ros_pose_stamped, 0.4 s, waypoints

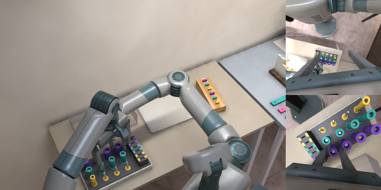R 588 -68 92, 0 0 -100, 87 50 0, 51. L 370 134 488, 0 0 -100, 0 100 0, 128. Base. Camera -198 573 1550, 46 -49 -74, -76 -65 -4
right_pose: {position: {x: 0.5878, y: -0.0681, z: 0.0921}, orientation: {x: 0.501, y: 0.865, z: -0.002, w: 0.001}}
right_gripper: {position: 0.0509}
left_pose: {position: {x: 0.3695, y: 0.1335, z: 0.4880}, orientation: {x: -0.001, y: 1.000, z: -0.001, w: 0.000}}
left_gripper: {position: 0.1280}
base: {forward: 0.0000, left: 0.0000, turn_left: 0.000}

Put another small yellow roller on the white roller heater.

right_pose: {position: {x: 0.5817, y: -0.1276, z: 0.1458}, orientation: {x: 0.501, y: 0.865, z: -0.001, w: 0.002}}
left_pose: {position: {x: 0.3691, y: 0.1344, z: 0.4882}, orientation: {x: -0.001, y: 1.000, z: -0.001, w: 0.001}}
base: {forward: -0.0001, left: 0.0000, turn_left: 0.000}
